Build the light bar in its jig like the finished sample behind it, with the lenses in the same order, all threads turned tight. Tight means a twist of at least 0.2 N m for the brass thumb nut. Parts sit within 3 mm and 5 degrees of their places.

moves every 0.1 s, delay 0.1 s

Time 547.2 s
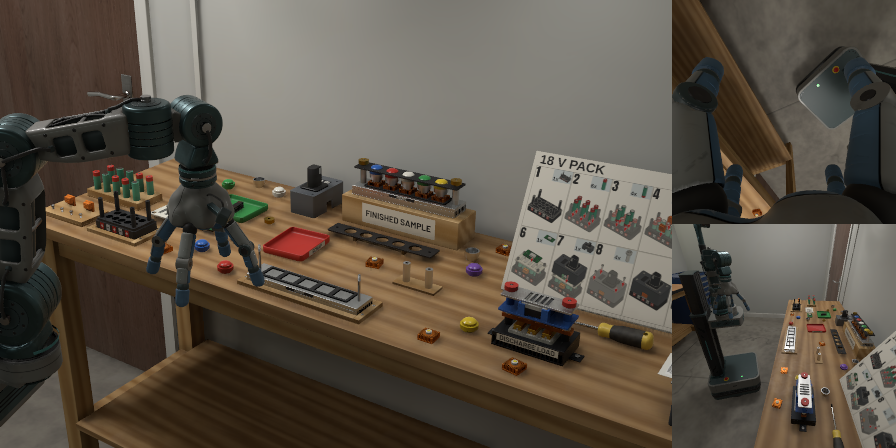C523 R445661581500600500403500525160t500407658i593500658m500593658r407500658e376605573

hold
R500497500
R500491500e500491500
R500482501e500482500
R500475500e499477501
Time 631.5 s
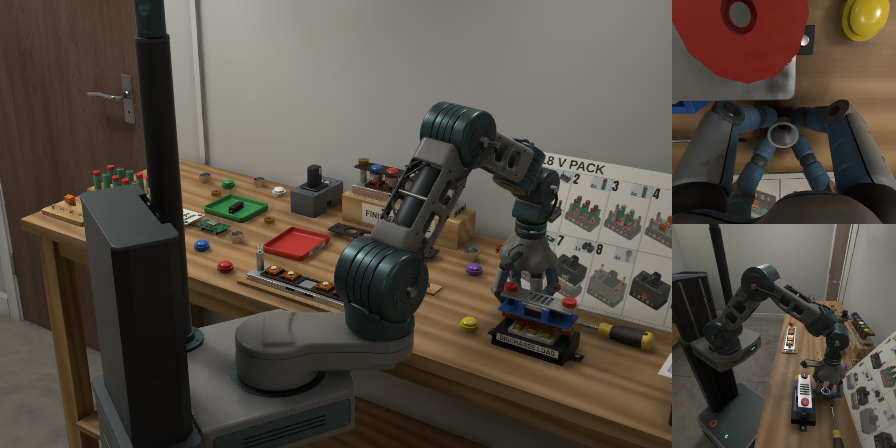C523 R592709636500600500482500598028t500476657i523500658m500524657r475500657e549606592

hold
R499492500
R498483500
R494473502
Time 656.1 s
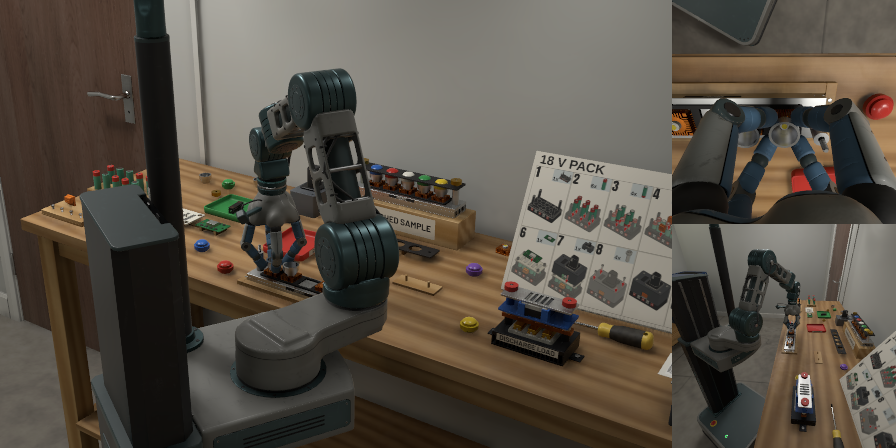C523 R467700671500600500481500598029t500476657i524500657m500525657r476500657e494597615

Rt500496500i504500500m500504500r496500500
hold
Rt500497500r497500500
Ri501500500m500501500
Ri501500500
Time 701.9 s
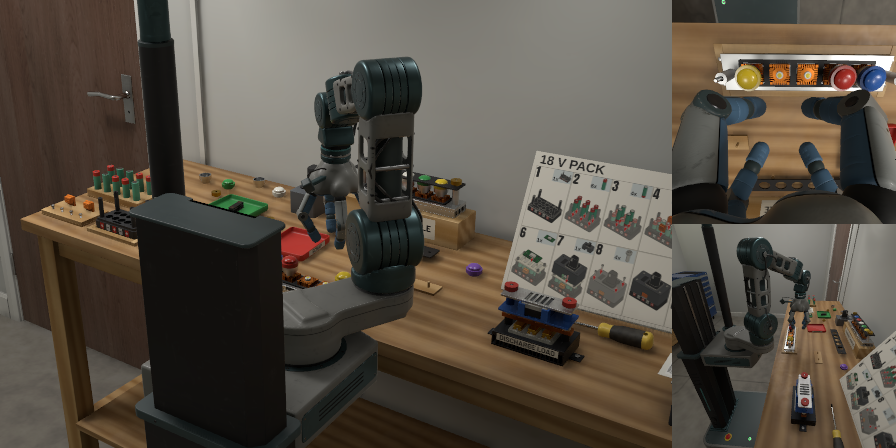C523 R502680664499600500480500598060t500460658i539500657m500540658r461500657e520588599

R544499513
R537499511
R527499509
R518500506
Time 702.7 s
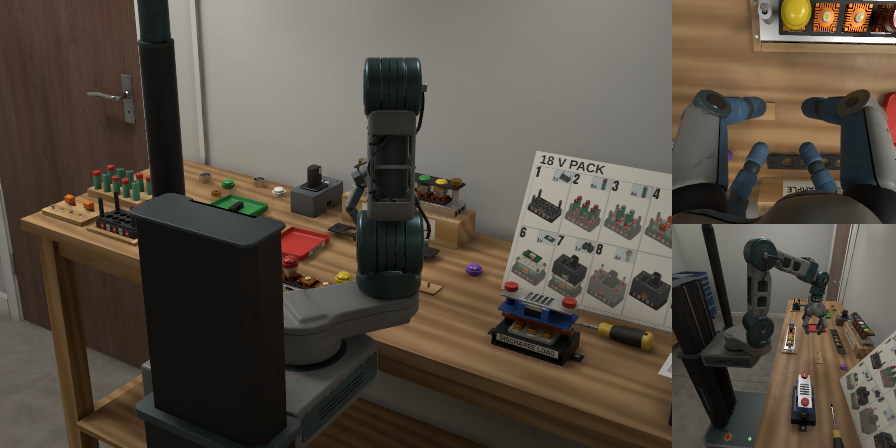C523 R523679670500600500479500598061t500460658i539500657m500540658r460500657e523588603

B498500502
B493500508
B485500517
B476499526
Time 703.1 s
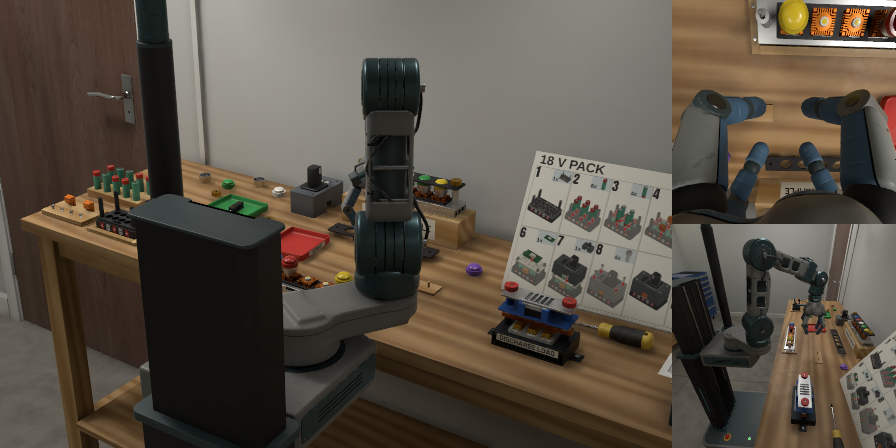C523 R519679669500600500477500597061t500460658i539500657m500540658r460500657e520588601

R498499499 B468499535
B461499541
B455498547
B449497555
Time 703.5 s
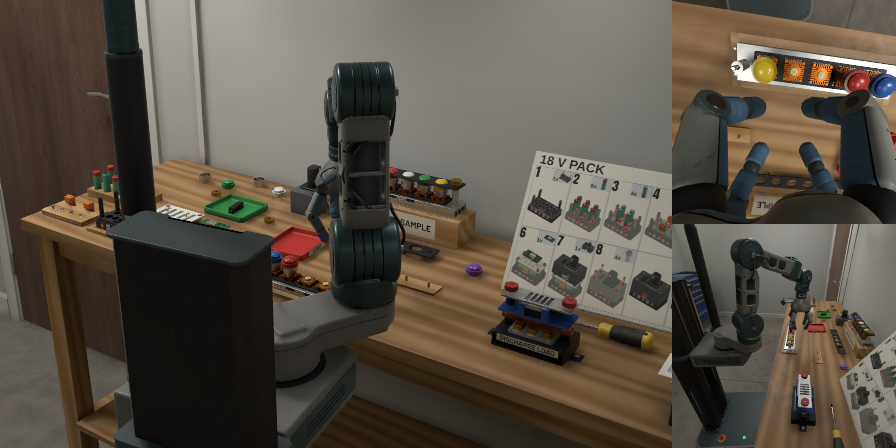C523 R497679658500600500465500594061t500460658i539500657m500540658r460500657e507588591

B444497560
B440497563
B437496568
R499500500 B434495572
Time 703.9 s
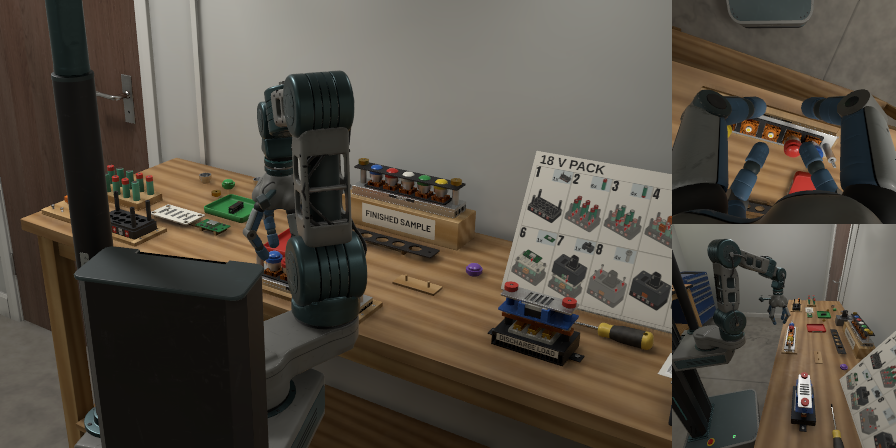C523 R465679636500600500447500584061t500460658i539500657m500540658r460500657e488588573

B432495572
B432495571
B432495571
R501500500 B433496570
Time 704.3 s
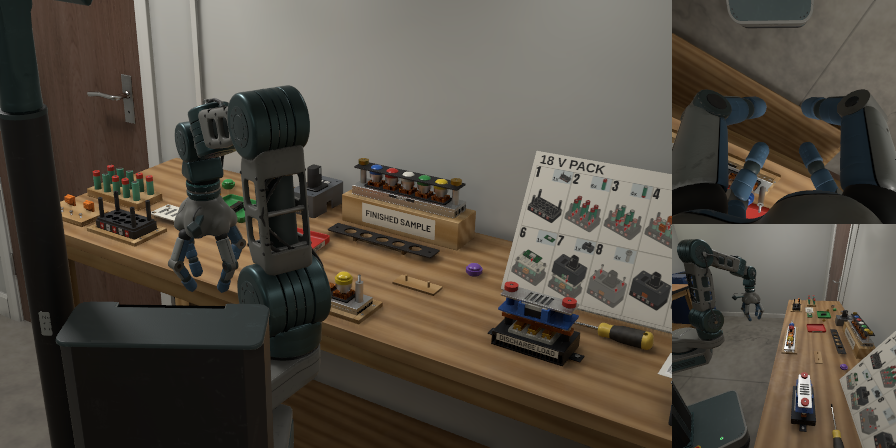C523 R435679604500600500428500570061t500460658i539500657m500540658r460500657e472588548

B436496567
B440496565
B444496560
B449497554
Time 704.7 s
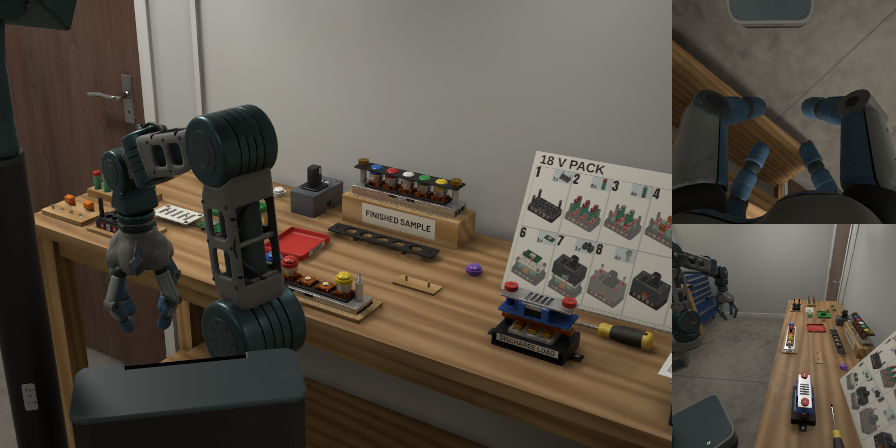C523 R415679570500600500416500554061t500460658i539500657m500540658r460500657e464588523

B455497547
B461498541
B468498533
R501500501 B475499525
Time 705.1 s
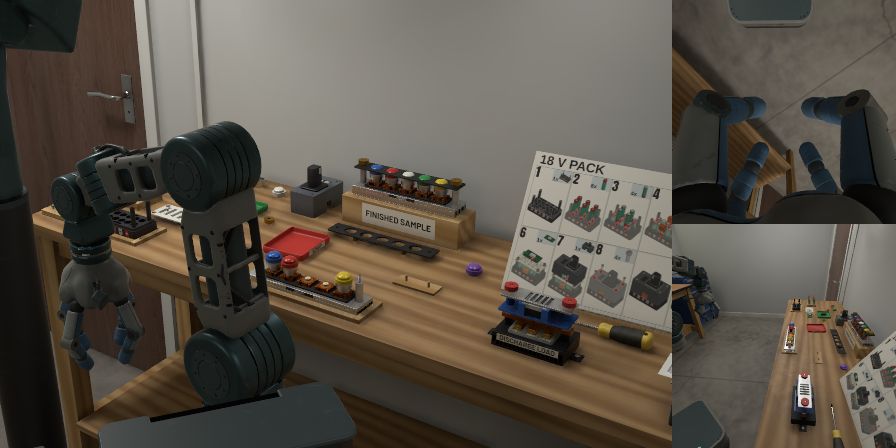C523 R408679548500600500410500543061t500460658i539500657m500540658r460500657e461588509

B483499516
R501500502 B492499507
B500499503
B506499504
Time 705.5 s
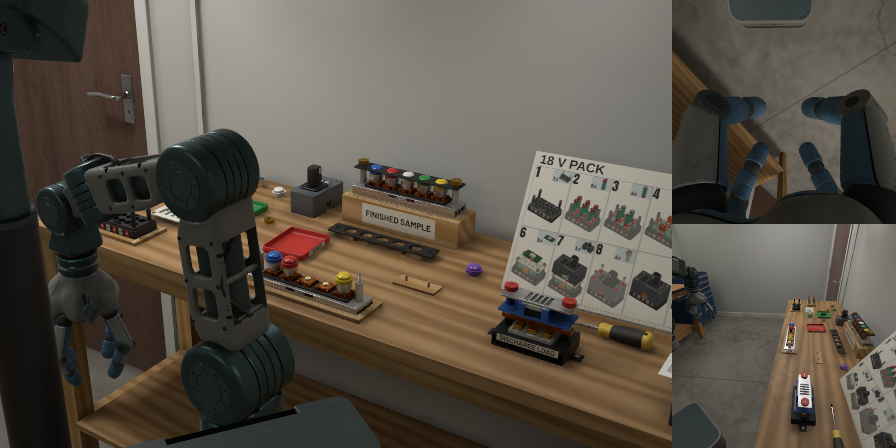C523 R406679540500600500408500539061t500460658i539500657m500540658r460500657e461588501

B512499509
B519499513
B526500518
B531500522
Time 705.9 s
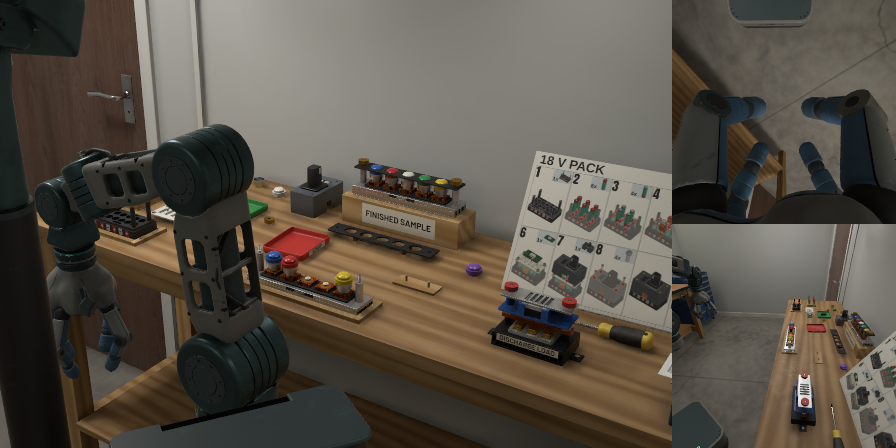C523 R403679545500600500408500538061t500460658i539500657m500540658r460500657e459588506

B536501524
B542501525
B547501526
B552502527
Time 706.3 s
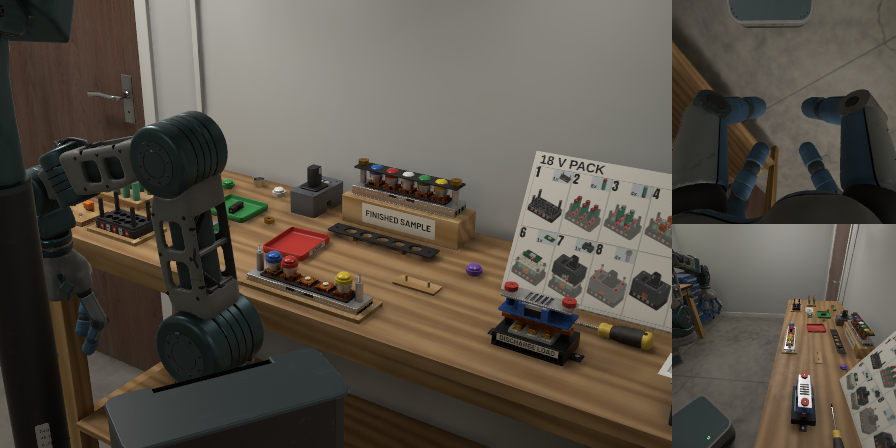C523 R390679558500600500406500533061t500460658i539500657m500540658r460500657e449588520

B556502530
B560502530
B563503530
B565503531
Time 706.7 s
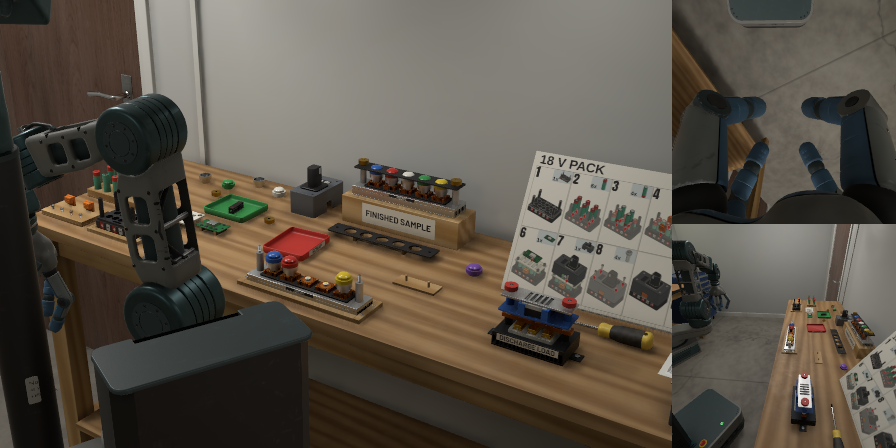C523 R367679577500600500403500524061t500460658i539500657m500540658r460500657e428588547

B567503530
B569503529
B571503530
B571503529
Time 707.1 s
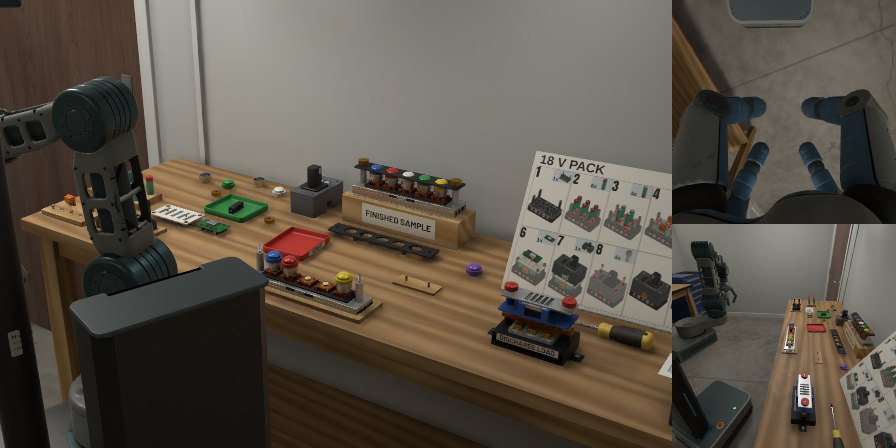C523 R345679593500600500401500516061t500460658i539500657m500540658r460500657e411588565

B570503528
R500500499 B569503527
B568503526
B566503526
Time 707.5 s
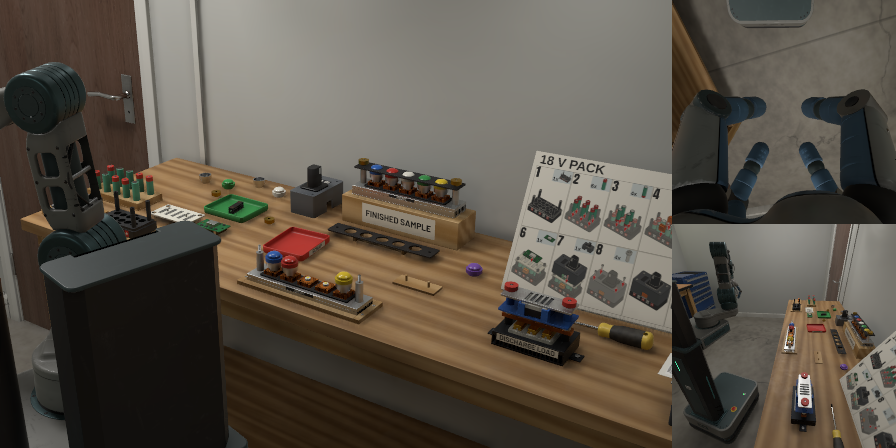C523 R314679611500600500400500505061t500460658i539500657m500540658r460500657e380588593

B564502524
B561502523
B557502523
B552502522
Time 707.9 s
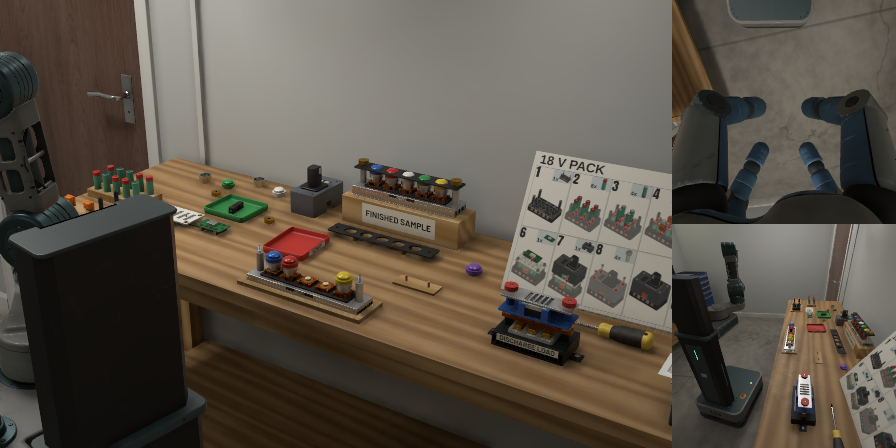C523 R292679622500600500400500498061t500460658i539500657m500540658r460500657e361588607

B548502518
B544501516
B538501513
R501500500 B532501512
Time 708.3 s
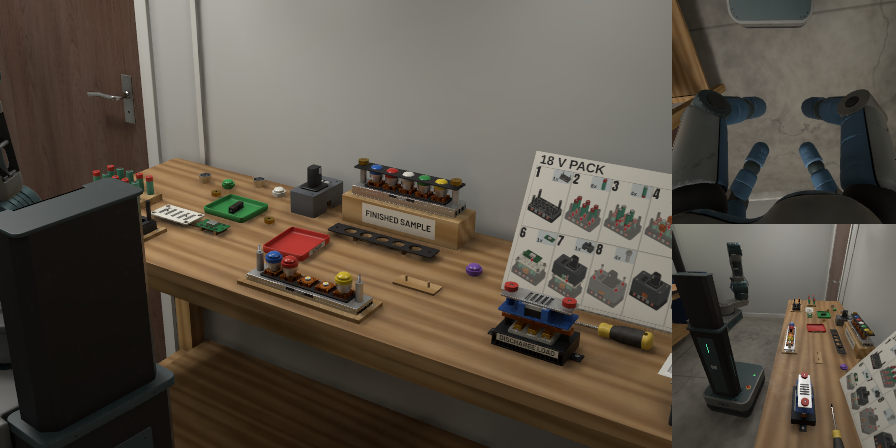C523 R271679631500600500400500491061t500460658i539500657m500540658r460500657e338588622

B527501510
B521501507
B514501504
B508501502
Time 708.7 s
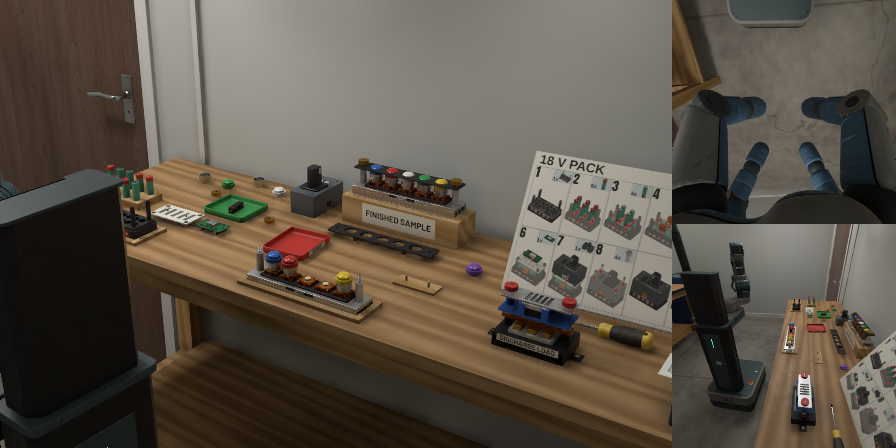C523 R262679634500600500401500489061t500460658i539500657m500540658r460500657e330588626

B503501500
B502501496
B504501490
B507501481
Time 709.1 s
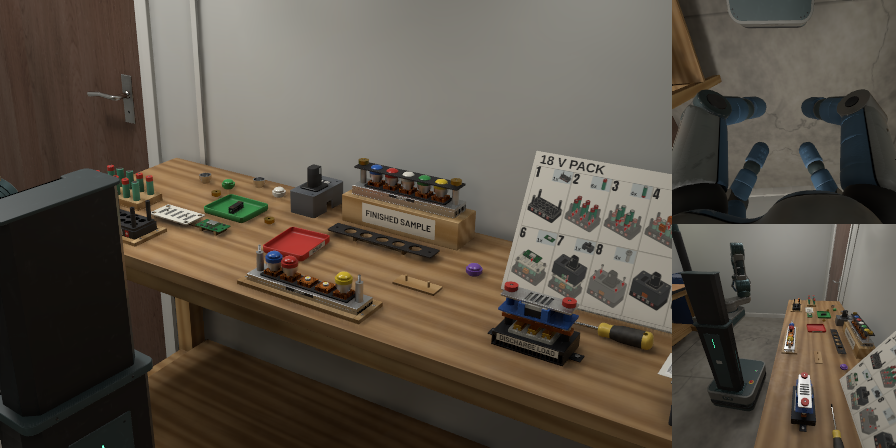C523 R262679636500600500401500490061t500460658i539500657m500540658r460500657e328588628

B510500472
R500500501 B513500465
B515500458
R500500501 B517500450
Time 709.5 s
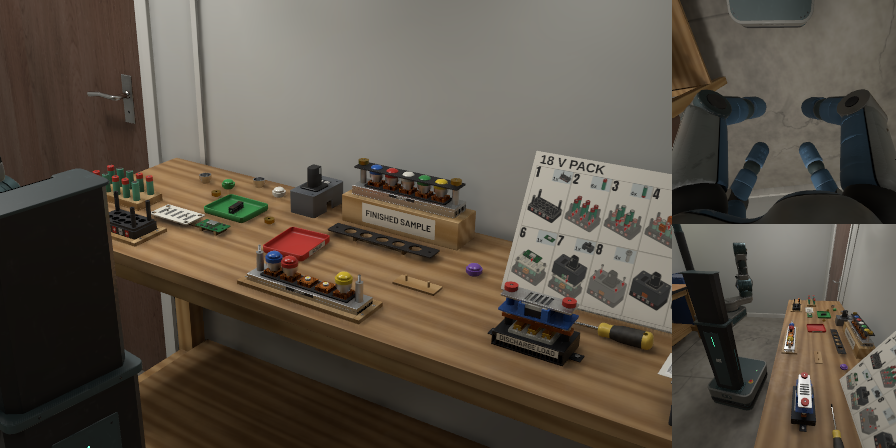C523 R263679647500600500400500498061t500460658i539500657m500540658r460500657e329588633

B520499443
B522499437
R500500501 B524499431
B525498426
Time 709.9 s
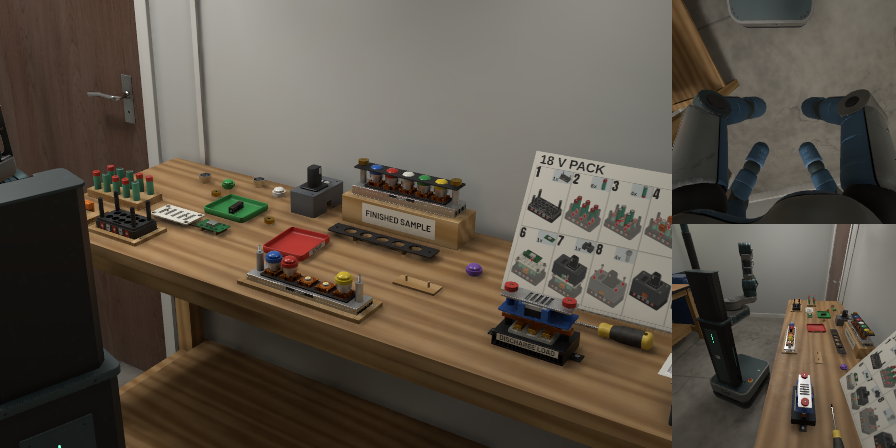C523 R268679668500600500401500514061t500460658i539500657m500540658r460500657e331588643

B527498421
R501500501 B528498419
B530497416
B531497413
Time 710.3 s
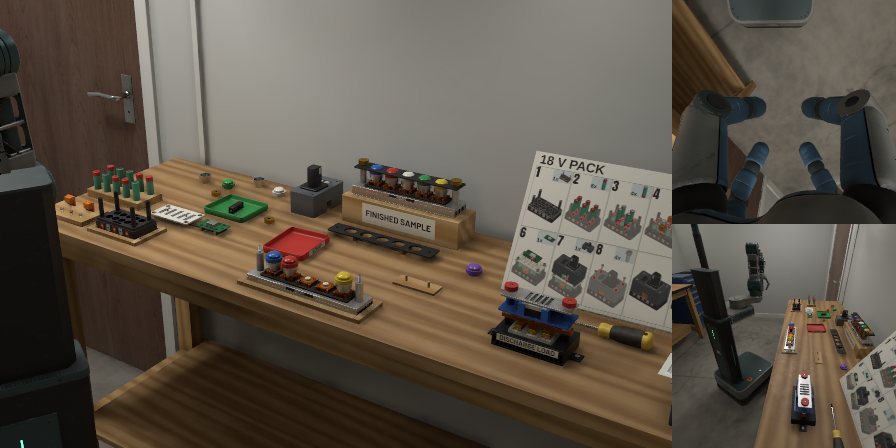C523 R282679695500600500406500535061t500460658i539500657m500540658r460500657e337588656

B531497413
B531497414
B531496414
B531496415
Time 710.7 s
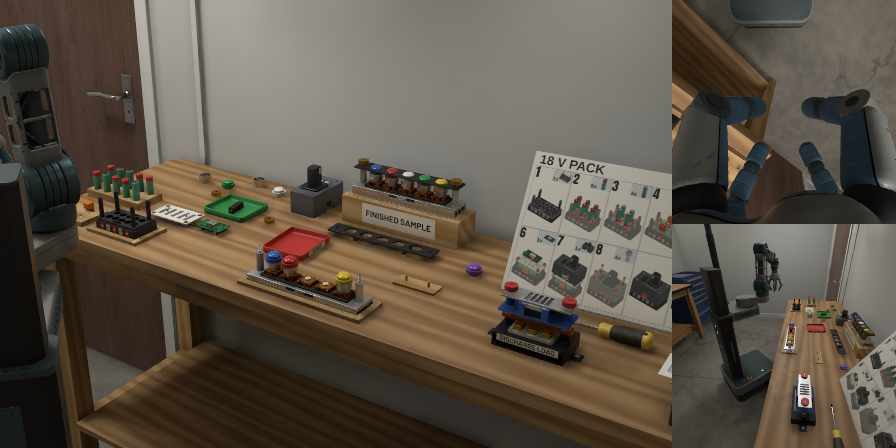C523 R305679721500600500419500558061t500460658i539500657m500540658r460500657e348588669

B531496418
B531496421
B530497424
B528497428
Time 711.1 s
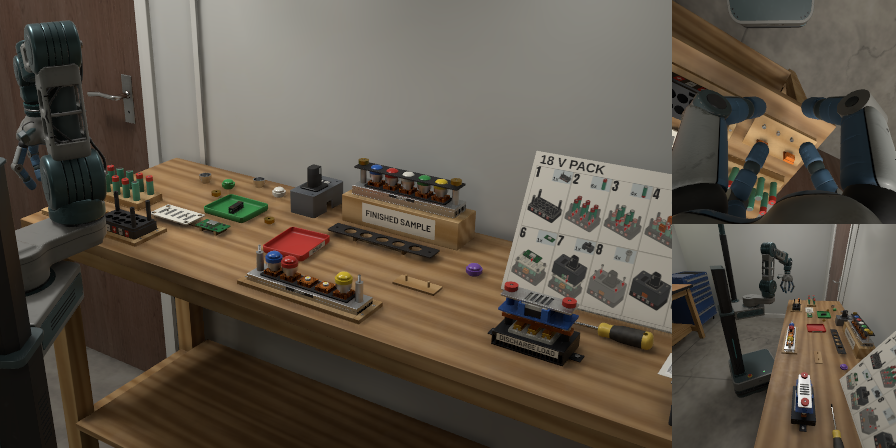C523 R333679741500600500437500577061t500460658i539500657m500540658r460500657e362588679

B527497432
B525497435
B524497441
B522497446
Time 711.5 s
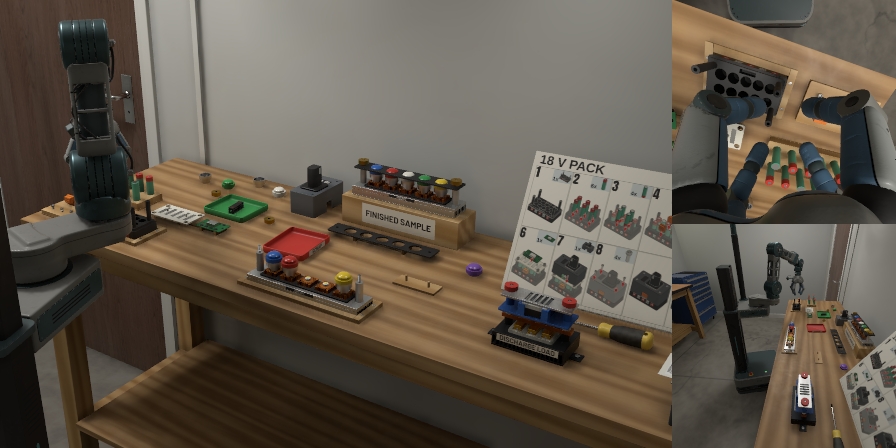C523 R364679752500600500457500590061t500460658i539500657m500540658r460500657e379588686

R499500500 B520498452
B517498457
B515498461
B512498466
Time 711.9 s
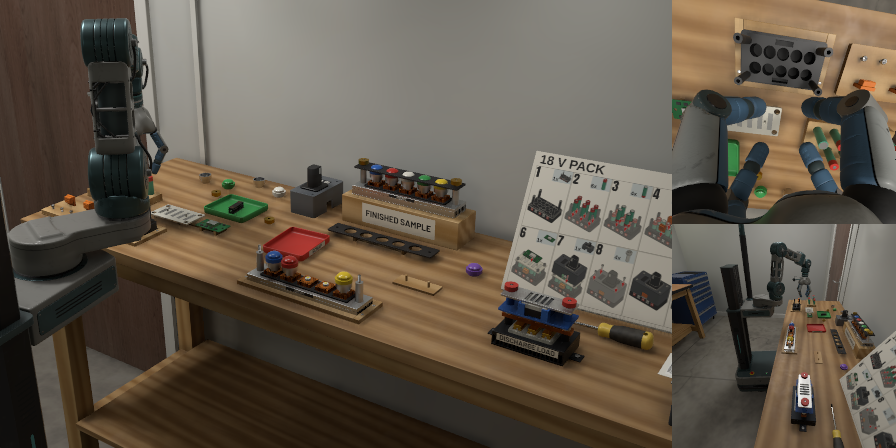C523 R381679755500600500469500595061t500460658i539500657m500540658r460500657e386588688

B510498473
B508498480
B505498487
R499500500 B502498493
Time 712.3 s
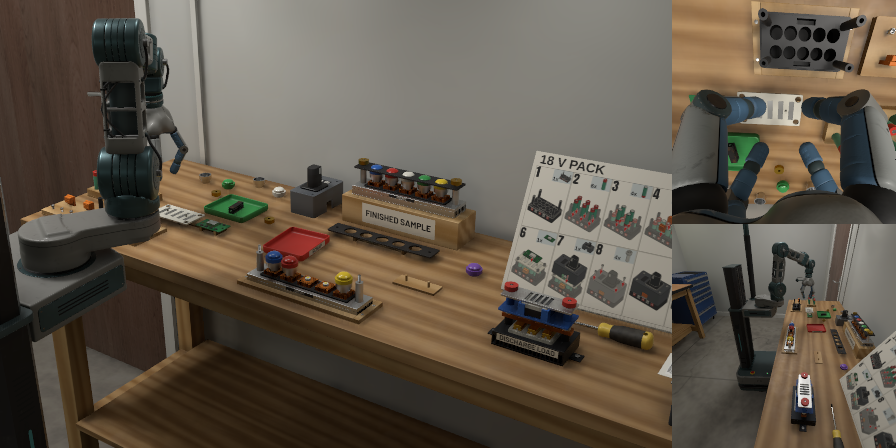C523 R391679756500600500476500597061t500460658i539500657m500540658r460500657e392588688

hold
hold
hold
B501500498
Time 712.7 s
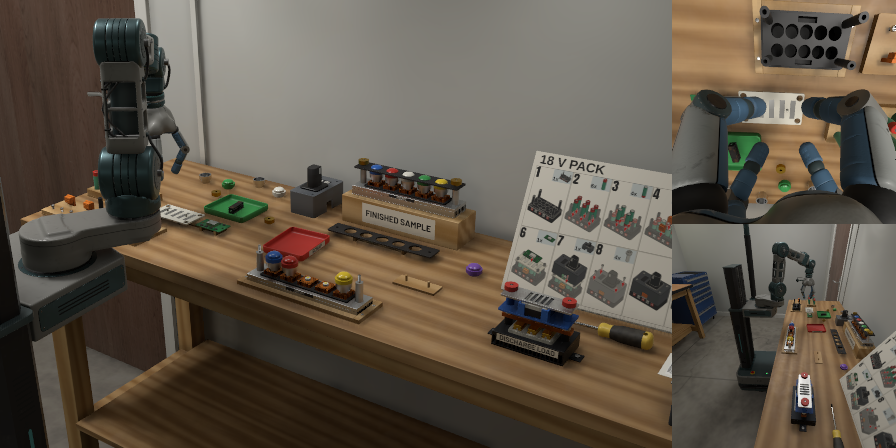C523 R392679756500600500477500597061t500460658i539500657m500540658r460500657e393588688

B505500490
B510500480
B511500479
B506500492
